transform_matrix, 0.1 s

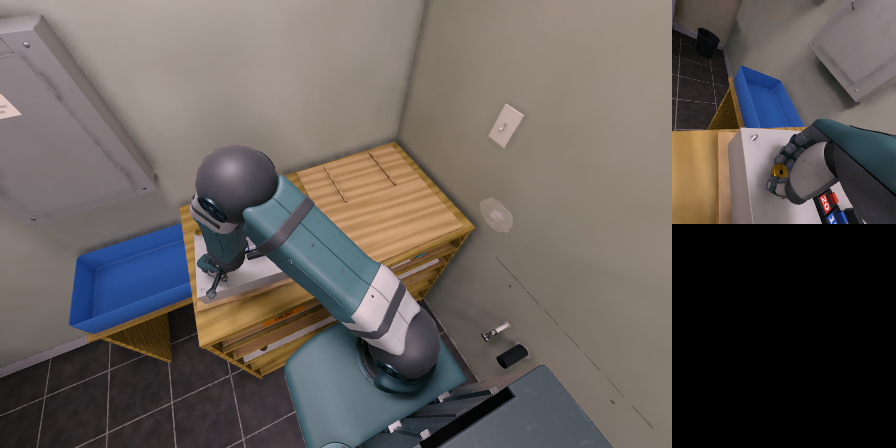R 487 323 96, 1 -1 -100, 80 60 0, 18, tips 15 31 124, 21 63 125, 4 64 125. Base. Head -24 54. Camera 7 143 870, 54 -24 -81, -41 -91 0
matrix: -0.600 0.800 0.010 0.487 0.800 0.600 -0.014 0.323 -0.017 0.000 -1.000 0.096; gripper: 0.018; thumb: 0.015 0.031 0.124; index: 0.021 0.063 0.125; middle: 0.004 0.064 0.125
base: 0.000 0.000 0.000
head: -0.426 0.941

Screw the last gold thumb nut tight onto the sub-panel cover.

matrix: -0.600 0.800 0.010 0.487 0.800 0.600 -0.013 0.323 -0.016 0.000 -1.000 0.107; gripper: 0.003; thumb: 0.016 0.040 0.121; index: 0.021 0.057 0.123; middle: 0.005 0.061 0.123
head: -0.425 0.940
